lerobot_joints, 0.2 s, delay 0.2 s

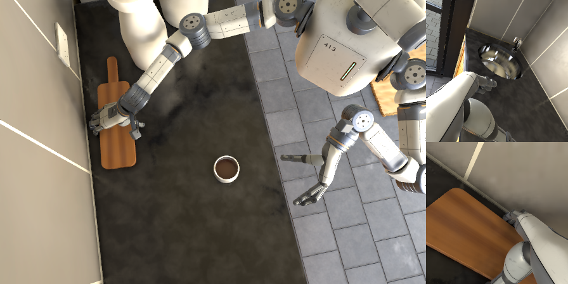R joints 66 52 -62 54 45 -65 54, 566 -474 2, -1 3 -100, 66 -75 -3, 96, tips 15 -29 112, 21 124 111, 4 127 111, -13 126 108, -30 122 87. L joints 63 41 -53 141 26 -103 144, 455 69 217, 62 -63 -47, -66 -74 13, 96, tips 15 12 123, 21 -106 124, 4 -106 125, -13 -107 122, -28 -104 102. Torso joints 576. Camera 698 -15 1109, -23 -15 -96, -55 83 0
{"right_j1.pos": 65.9, "right_j2.pos": 52.0, "right_j3.pos": -61.6, "right_j4.pos": 54.4, "right_j5.pos": 45.3, "right_j6.pos": -65.4, "right_j7.pos": 53.9, "right_grip.pos": 100, "right_thumb_x.pos": 15.2, "right_thumb_y.pos": -29.1, "right_thumb_z.pos": 112.4, "right_index_x.pos": 21.0, "right_index_y.pos": 124.5, "right_index_z.pos": 111.1, "right_middle_x.pos": 3.8, "right_middle_y.pos": 126.9, "right_middle_z.pos": 111.0, "right_ring_x.pos": -12.6, "right_ring_y.pos": 126.3, "right_ring_z.pos": 108.4, "right_little_x.pos": -29.7, "right_little_y.pos": 121.9, "right_little_z.pos": 87.2, "left_j1.pos": 63.0, "left_j2.pos": 40.5, "left_j3.pos": -52.6, "left_j4.pos": 141.3, "left_j5.pos": 25.6, "left_j6.pos": -102.8, "left_j7.pos": 143.7, "left_grip.pos": 100, "left_thumb_x.pos": 15.0, "left_thumb_y.pos": 12.0, "left_thumb_z.pos": 123.1, "left_index_x.pos": 21.1, "left_index_y.pos": -105.6, "left_index_z.pos": 124.2, "left_middle_x.pos": 4.0, "left_middle_y.pos": -106.2, "left_middle_z.pos": 125.3, "left_ring_x.pos": -12.6, "left_ring_y.pos": -106.9, "left_ring_z.pos": 121.5, "left_little_x.pos": -28.2, "left_little_y.pos": -104.4, "left_little_z.pos": 102.2, "t1.pos": 576.2}

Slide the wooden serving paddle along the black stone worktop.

{"right_j1.pos": 65.4, "right_j2.pos": 51.3, "right_j3.pos": -61.7, "right_j4.pos": 53.1, "right_j5.pos": 45.4, "right_j6.pos": -64.5, "right_j7.pos": 53.6, "right_grip.pos": 100, "right_thumb_x.pos": 15.1, "right_thumb_y.pos": -33.9, "right_thumb_z.pos": 110.2, "right_index_x.pos": 21.0, "right_index_y.pos": 125.5, "right_index_z.pos": 111.1, "right_middle_x.pos": 4.6, "right_middle_y.pos": 125.2, "right_middle_z.pos": 112.9, "right_ring_x.pos": -12.7, "right_ring_y.pos": 125.9, "right_ring_z.pos": 108.5, "right_little_x.pos": -29.7, "right_little_y.pos": 121.9, "right_little_z.pos": 87.3, "left_j1.pos": 63.0, "left_j2.pos": 40.4, "left_j3.pos": -52.7, "left_j4.pos": 141.1, "left_j5.pos": 25.4, "left_j6.pos": -102.7, "left_j7.pos": 143.6, "left_grip.pos": 100, "left_thumb_x.pos": 15.0, "left_thumb_y.pos": 12.0, "left_thumb_z.pos": 123.1, "left_index_x.pos": 21.1, "left_index_y.pos": -105.6, "left_index_z.pos": 124.2, "left_middle_x.pos": 4.0, "left_middle_y.pos": -106.2, "left_middle_z.pos": 125.3, "left_ring_x.pos": -12.6, "left_ring_y.pos": -106.9, "left_ring_z.pos": 121.5, "left_little_x.pos": -28.2, "left_little_y.pos": -104.4, "left_little_z.pos": 102.2, "t1.pos": 576.1}
